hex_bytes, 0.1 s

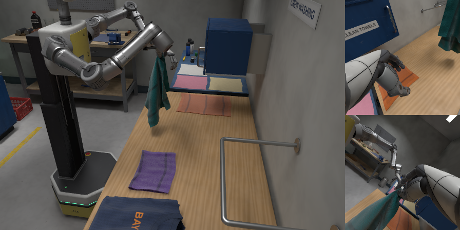R -62 457 1406, -2 87 50, -4 -50 87, 0, tips 18 48 133, 30 61 136, 6 61 137, -11 53 131. L -32 673 1805, -7 94 -33, -85 12 51, 59, tips 12 -13 134, 25 -89 135, 7 -89 135, -12 -89 131. Base. Camera 1749, 0 51 86, 100 -1 0

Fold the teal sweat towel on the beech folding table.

8257EE8077FE81F7ABFFF8008008008008008008008008008008008008A477A7FA7A387881C6C7800800800800800800800800800800800800800800800
